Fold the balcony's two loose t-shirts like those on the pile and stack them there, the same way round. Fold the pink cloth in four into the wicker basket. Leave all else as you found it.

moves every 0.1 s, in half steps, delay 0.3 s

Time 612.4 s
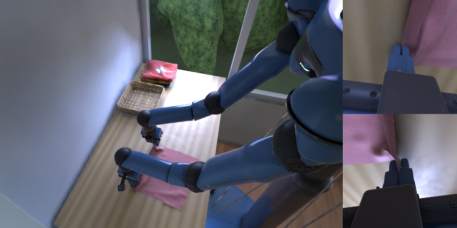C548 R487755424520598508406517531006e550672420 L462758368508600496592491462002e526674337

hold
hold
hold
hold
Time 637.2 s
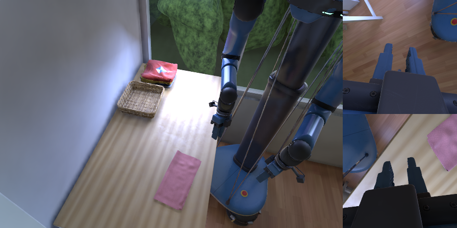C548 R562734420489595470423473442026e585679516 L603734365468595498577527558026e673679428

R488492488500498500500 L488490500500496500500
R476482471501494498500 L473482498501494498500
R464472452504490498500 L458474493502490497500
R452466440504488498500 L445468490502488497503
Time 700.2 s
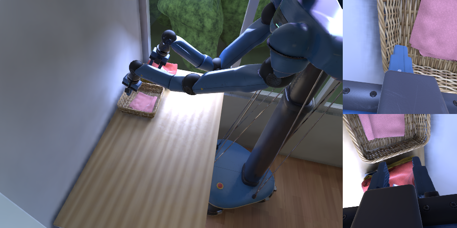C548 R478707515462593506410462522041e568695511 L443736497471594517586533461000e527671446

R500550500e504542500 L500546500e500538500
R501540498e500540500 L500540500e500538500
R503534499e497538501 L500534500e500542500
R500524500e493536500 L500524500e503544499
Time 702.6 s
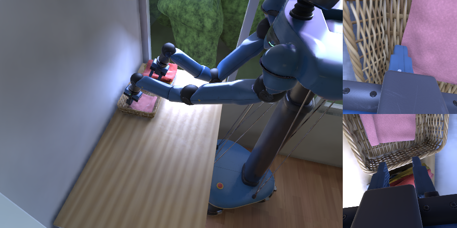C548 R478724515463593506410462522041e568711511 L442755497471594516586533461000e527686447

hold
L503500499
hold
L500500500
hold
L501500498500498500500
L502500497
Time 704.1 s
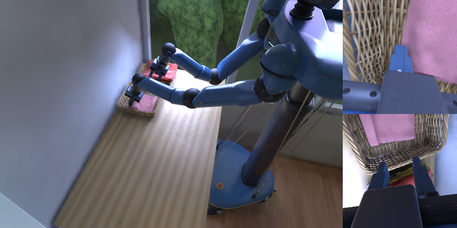C548 R478724515463593506410462522041e568711511 L444755495470594514589533467000e529691445

L505500491500494500500
L505502491500492500500
L505502491500494500500
L505500496500496500500
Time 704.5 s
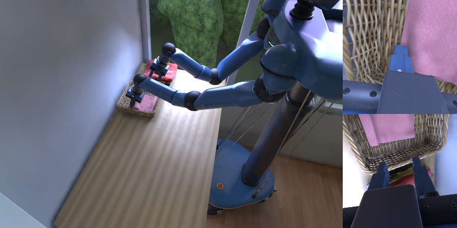C548 R478724515463593506410462522041e568711511 L446755493469594513590533472000e532694444

hold
L501502498
hold
hold
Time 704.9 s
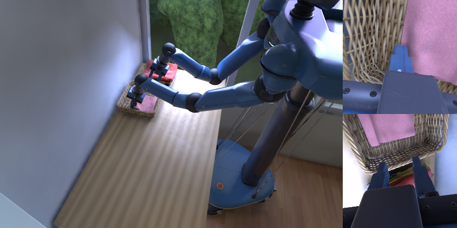C548 R478724515463593506410462522041e568711511 L447755492469594512591533475000e533696443

L502492501
L502482501500500500510
L503470499503500499508
L505462496503500499513
L509458494503500499500
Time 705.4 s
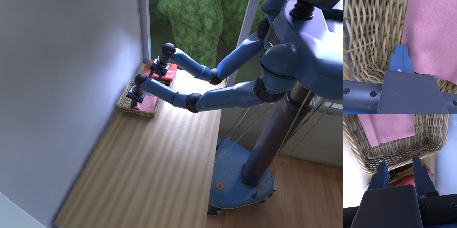C548 R478724515463593506410462522041e568711511 L447754492469594512591533475000e533696443

L511460493506500499510
L514462492
L517464492503500499520
L517464492504502500500
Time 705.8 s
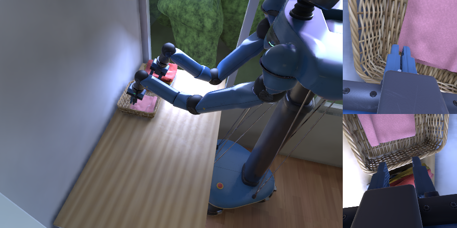C548 R478724515463593506410462522041e568711511 L448746491469594514591533476006e534698442

L518466490506502499508
L521466489
L523468489503500499504
L520476491
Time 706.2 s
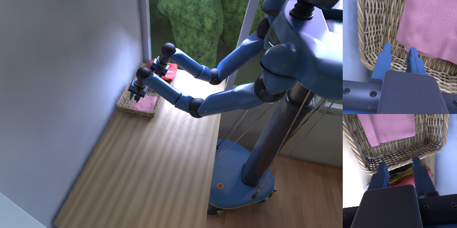C548 R478724515463593506410462522041e568711511 L452737489470594518591534477036e537702439

L514484492
L508492495501500498500
hold
hold
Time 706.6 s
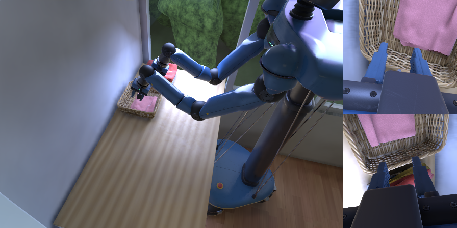C548 R478724515463593506410462522041e568711511 L456732487470593519591534477040e539704438

hold
R515496498499500502503 L511492493499500502504
R531492496501500503511 L525484482500498504512
R546490493501500506500 L538476472499498506500
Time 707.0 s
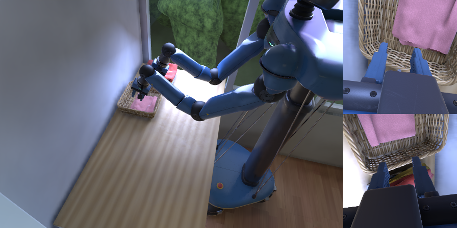C548 R478724515463593506410462522041e568711511 L457731486471593520591534477040e539704437

R556488492500500507513 L547472465498498508519
R561490493500498507500 L551478463499500509500
R558494493501498506503 L552486461499500509504
R553498495501500503500 L553494460
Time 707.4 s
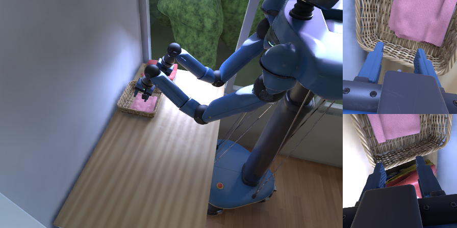C548 R487722514459591506412459522061e576716511 L464727481466592519590538478060e545710434

R550502495499500502504 L555498461499498502503
R551504496 L554500462
R551504496500500500503 L555502464499500502504
R549506497 L557502460
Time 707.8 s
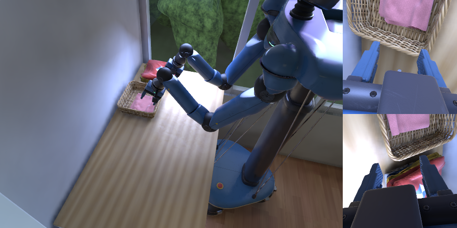C548 R498721513456589506413456521068e583720510 L475725473462591518588542478067e553716430

R547508496500500500504 L556502459499500502504
R546510498 L555504461
R543512498500500500504 L556506462500500500503
R540516499 L557508460
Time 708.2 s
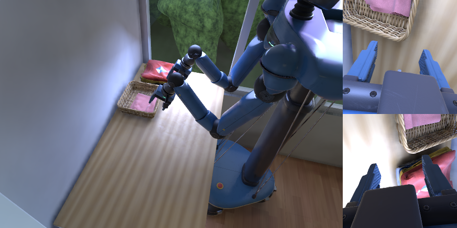C548 R510722512455589506413455521075e595724510 L489725463460590518588543478075e566723422

R539516501 L556508462499500502500
R531514500 L547506470
R522512499 L532506478
L516504489
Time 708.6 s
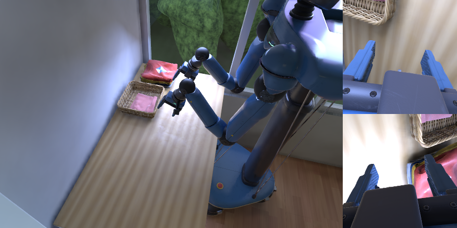C548 R519725512455589506413455521079e603726510 L499726456460590518587544479078e574726417

R502502501500500500500 L504502498498500499503
hold
R500500500
hold
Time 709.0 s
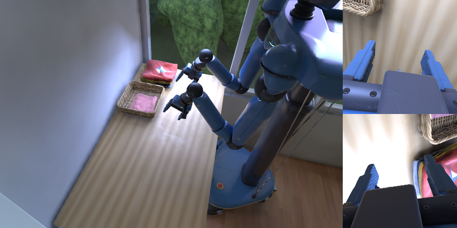C548 R523727512455589506413455521079e610727511 L506727452459590517587544478078e582727412

L500498500500500500503
hold
L500500500
hold
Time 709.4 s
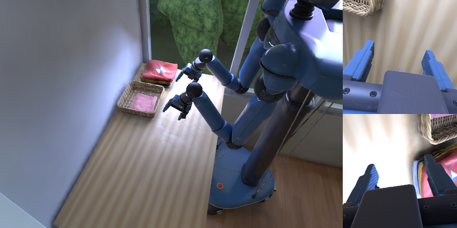C548 R522727512455589506413455521079e610727511 L505727452459590517587544478081e582727412

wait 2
R500496500 L500496500
R500488500e500488500 L500488500e500488500
R500476500e503474499 L500476500e503474499
R500464500e503462499 L500464500e503462499
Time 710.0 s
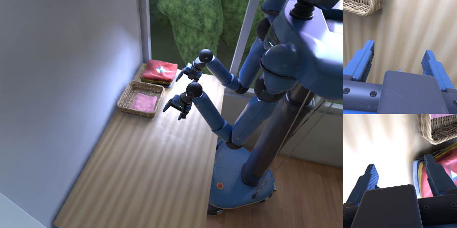C548 R522727512455589506413455521079e610727511 L505727452459590517587544478081e582727412

R503456499e500458500 L502454501e499458502
R502446501e493456500 L500446500e493456503
R500448500e493456500 L500448500e495458504
R498456499e498458499 L500456500e500458500
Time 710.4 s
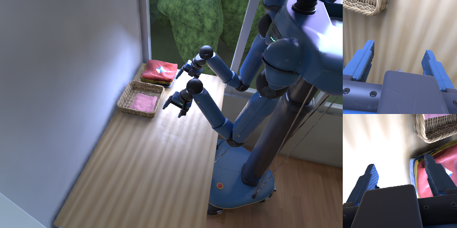C548 R522721512455589506413455521079e609722511 L505721452459590517587544478081e582722412

R500460500e502458501 L500460500e503458499
R500456500e500458500 L501456498e500458500
R500456500e500458500 L503456499e500458500
R500458500e500458500 L500458500e501458498
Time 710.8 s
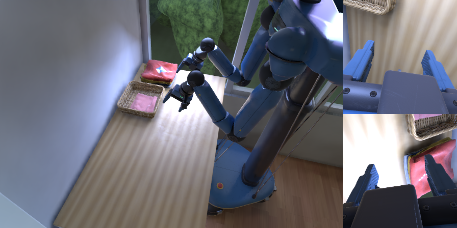C548 R522709512455589506413455521079e608710510 L505709452459590517587544478081e581710413

R500460500e503458499 L500462500e503458499
R500460500e503458499 L500460500e503458499
R502456501e500458500 L500456500e500458500
R502456501e500458500 L500456500e500458500
